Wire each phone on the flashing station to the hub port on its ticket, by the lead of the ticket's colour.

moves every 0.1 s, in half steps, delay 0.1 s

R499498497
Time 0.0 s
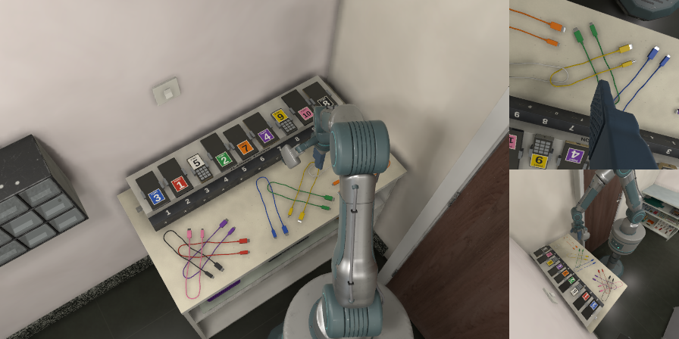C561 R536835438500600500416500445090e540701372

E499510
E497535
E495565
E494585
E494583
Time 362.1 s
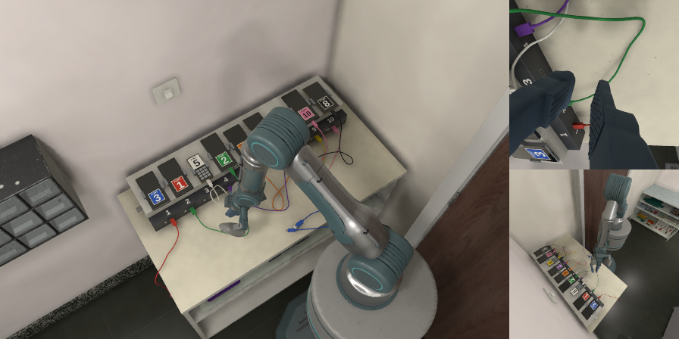C561 R465870412468594512501513401021e502716389

R608498507485482518500
R606498506482488521500
R607498505477492524500
R607498504475496528500
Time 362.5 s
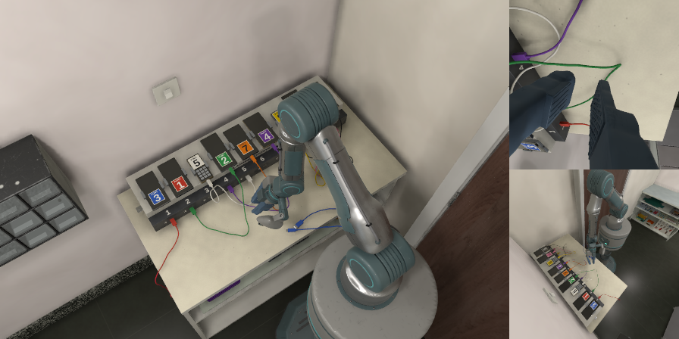C561 R487869413454589498511504401021e518716405

R606496505473498533500
R604496505475498534500
R604494505477498537500
R602496505480494537500
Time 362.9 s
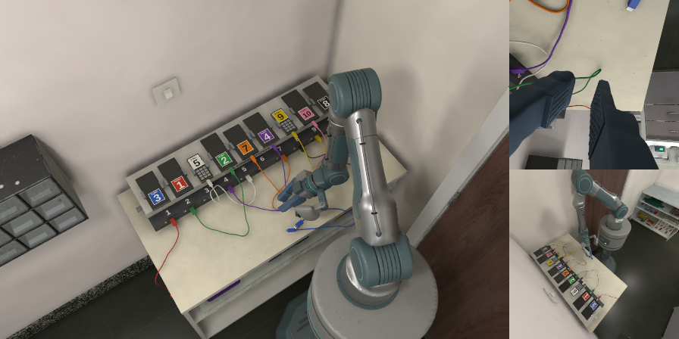C561 R508869415435574482514489402021e546724424

R600500504483484537500
R586514507488472532500
R562542512494456524500
R534566515499446516500
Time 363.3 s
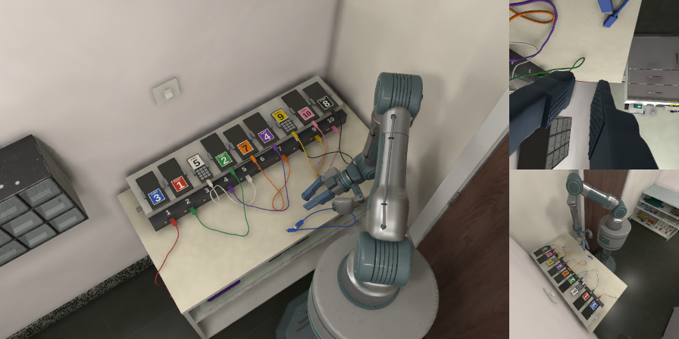C561 R527870417422552465530483406021e576738434

R506578517503446510500
R492572517504456505500
R490554512504468501500
R495532505504480499500
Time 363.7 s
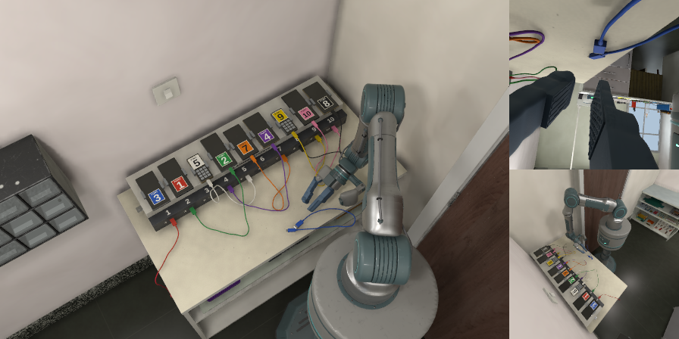C561 R529885420435547440562487422021e572759441

R498512500
R498502498
hold
hold
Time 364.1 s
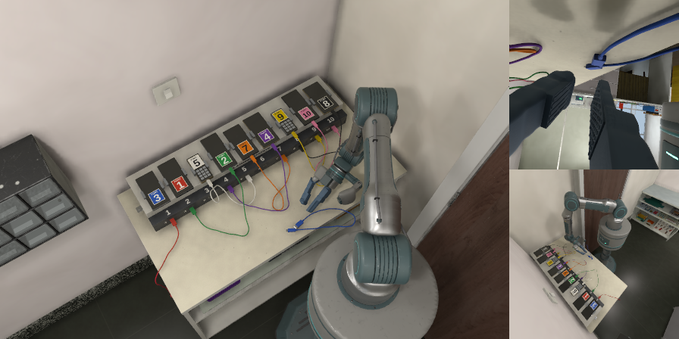C561 R529888421439548437566487426021e568763442

hold
hold
R498498496
R496498496
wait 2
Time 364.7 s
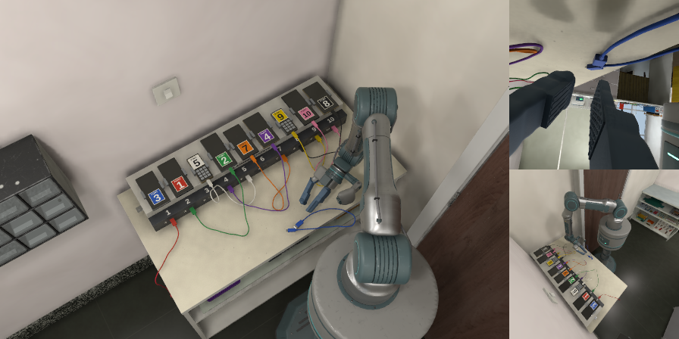C561 R528888421439548437566487426021e568763442

hold
R493502489
R486508477
R477514464
R474518458500500502500
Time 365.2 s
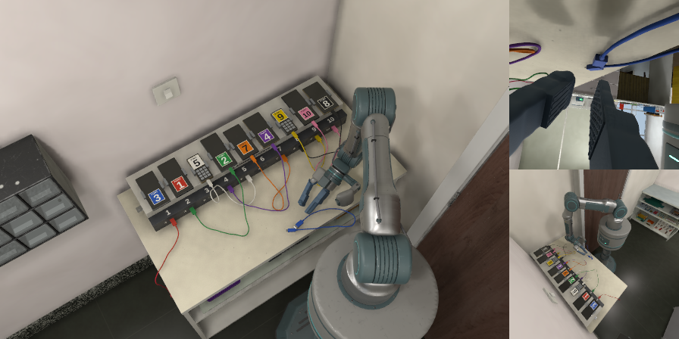C561 R527889419439548437566487426021e566764443

R479524460
R485530469
R492528485
R495520494
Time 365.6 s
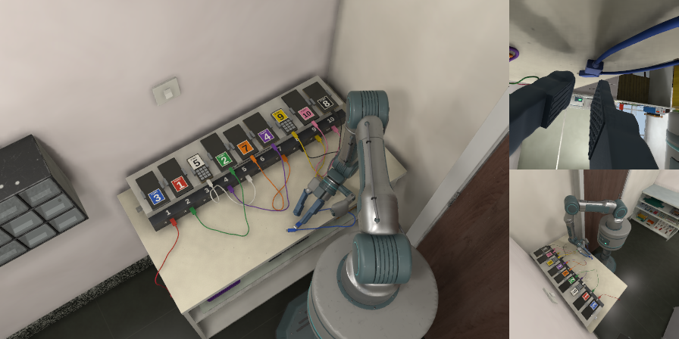C561 R523893412439547437566488426021e563768443

R498514498
R498508498500500500479
R500504498
R500504498
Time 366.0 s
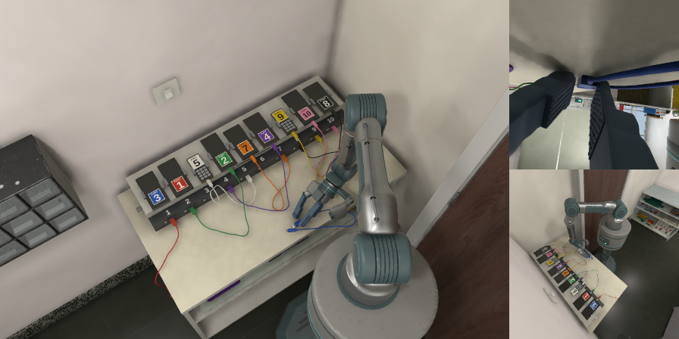C561 R522897411438547437566488426020e563771444

hold
hold
hold
hold
R501500496
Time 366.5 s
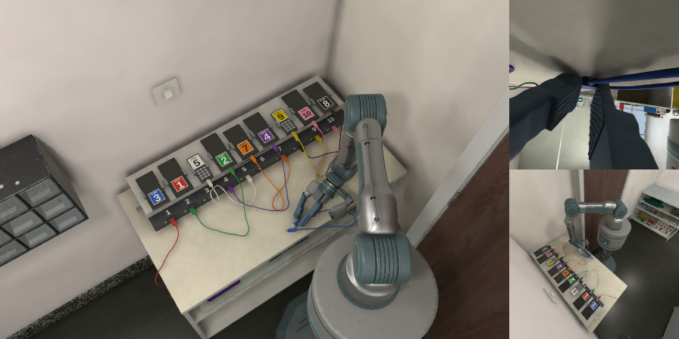C561 R522898411438547437566488426014e563772444

R501496496
R501486496500500498500
R500474496
R500468498
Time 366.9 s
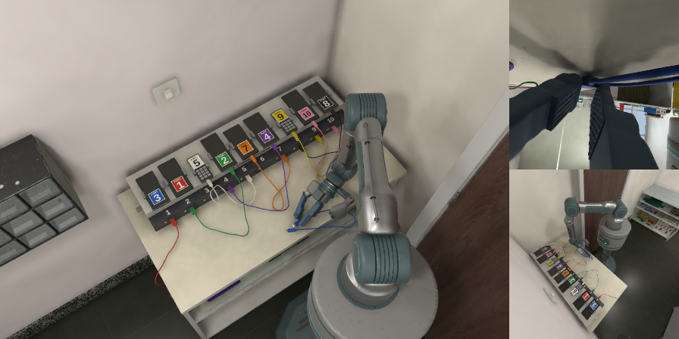C561 R522896411438547437566487426014e563771444

R500470498
R500480498
hold
hold
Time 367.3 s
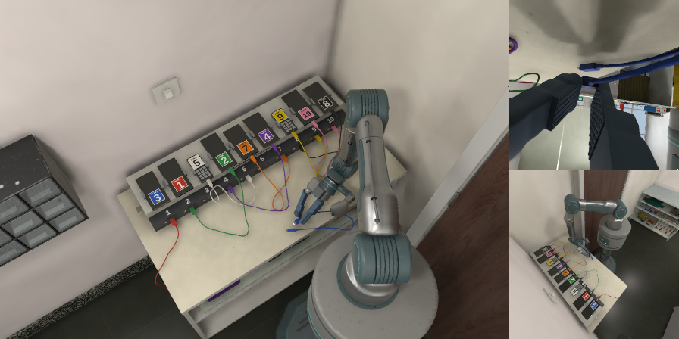C561 R522891411439547437566487426014e563766443

hold
R500486498500504500500
R498468498500510500500
R494444499502516500500
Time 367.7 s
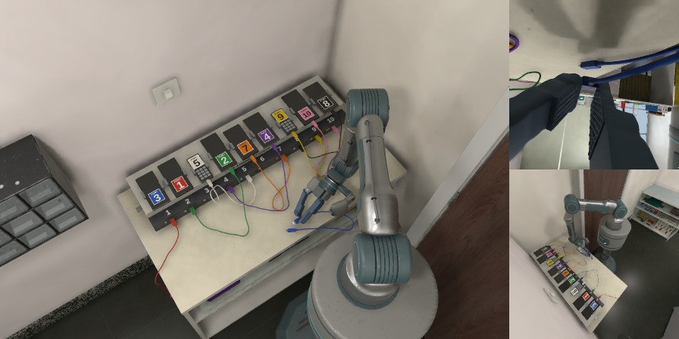C561 R522891411438547437565487426014e563765443

R484430499502524502500
R453432500500540502500
R419448501498554502500
R395470503499560502500
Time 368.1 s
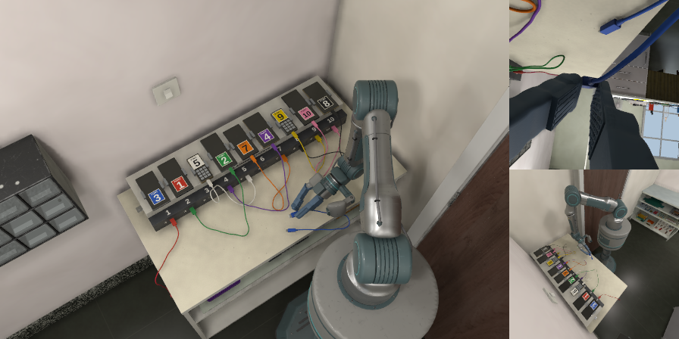C561 R518879412428548450551488415014e565752440

R389488504501560502500
R387496505501560502500
R388498505501560502500
R388498504501560501500
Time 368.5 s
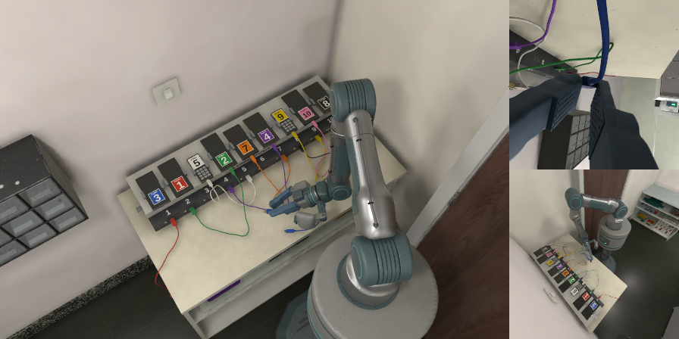C561 R493875413413548488506487401014e550750438

R390500506501560501500
R393500504502560501500
R396500504503560502500
R396502505504560500500
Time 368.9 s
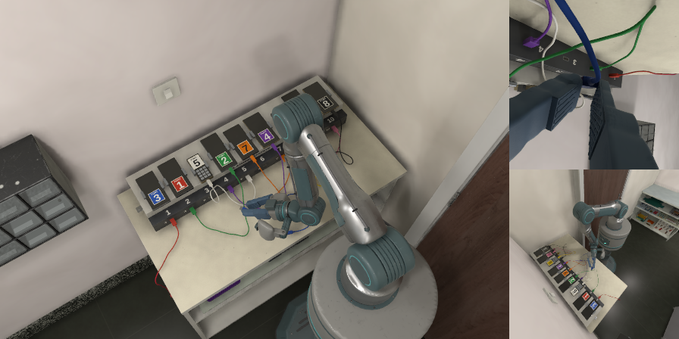C561 R471875415416549525466488407014e515753427

R399508509504560501500
R416524518502558501500
R439544528502552500500
R457552539500540502500
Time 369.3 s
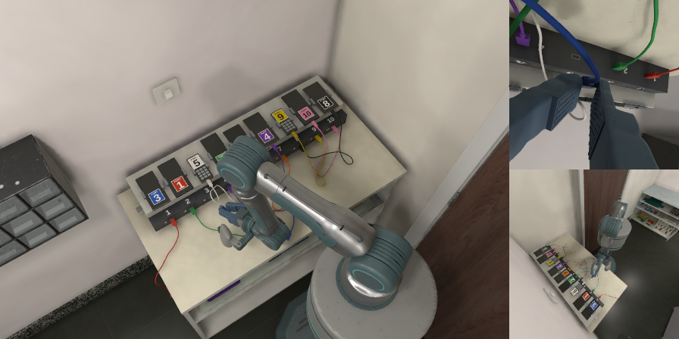C561 R453880419433548556432490427014e481754396

R469548543500528502500
R474532541500516500500
R478518534500508500500
R483508530
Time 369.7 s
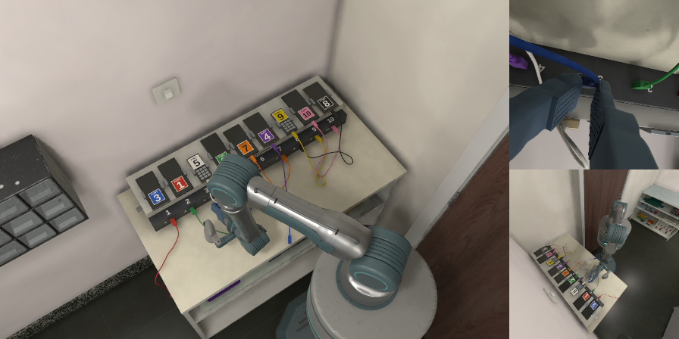C561 R446888427444548568420490441014e474762387

R488502523
R493498514
hold
hold
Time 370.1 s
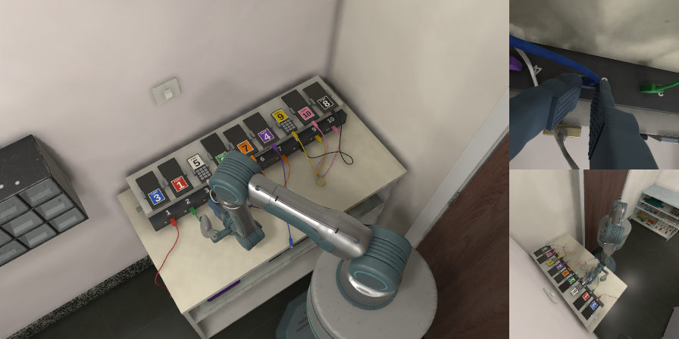C561 R444889431444548568420490441014e475763390

hold
hold
hold
R506498501
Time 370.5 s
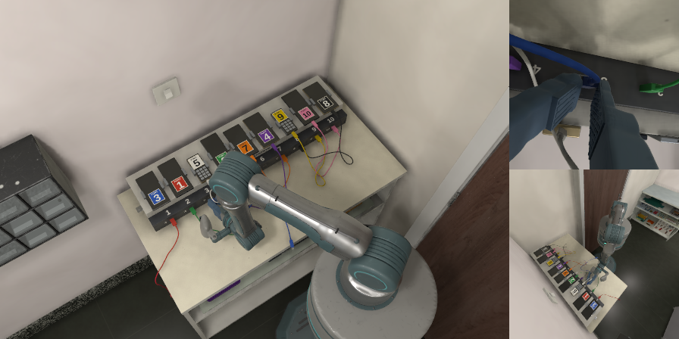C561 R444889431444548568420490441014e475763390

hold
hold
hold
hold
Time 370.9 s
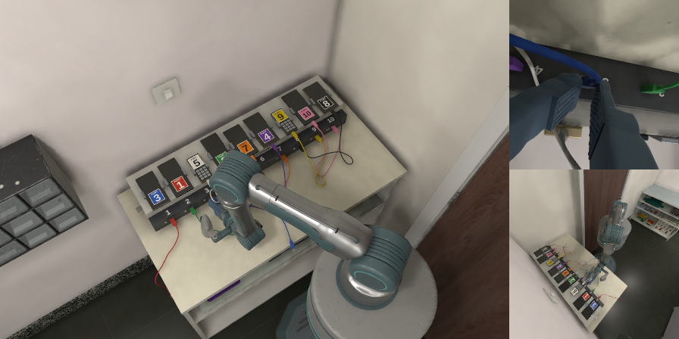C561 R444889431444548568420490441014e475763390

hold
hold
hold
hold
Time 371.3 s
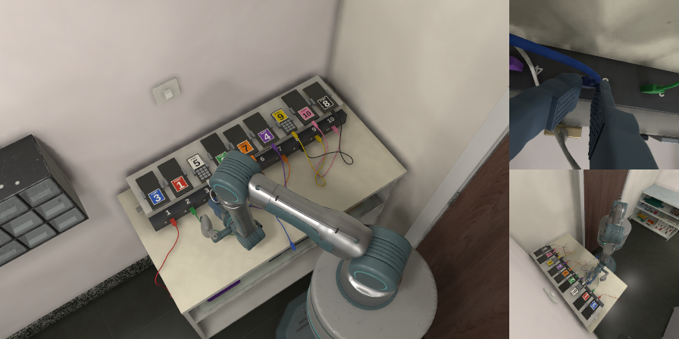C561 R444889431444548568420490441014e475763390

hold
hold
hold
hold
